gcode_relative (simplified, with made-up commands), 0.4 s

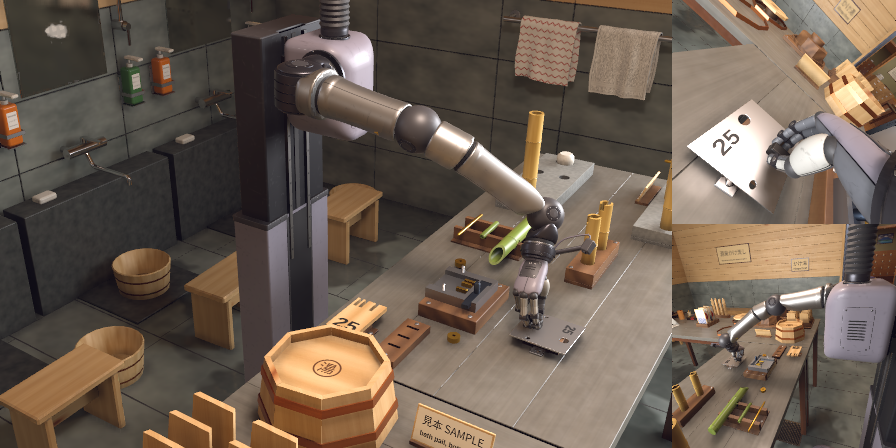R 628 -180 36, 17 -1 -98, -4 -100 0, 9, tips 13 29 104, 20 51 105, 4 51 105, -8 34 49. Base. Camera 1026 -1450 874, -50 74 -44, 83 56 0

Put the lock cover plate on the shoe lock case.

G91 G1 X-5.8 Y1.1 Z24.2 A0.0 B0.0 C0.0 S0.0
M100 (ring) 0.0 1.0 -2.2
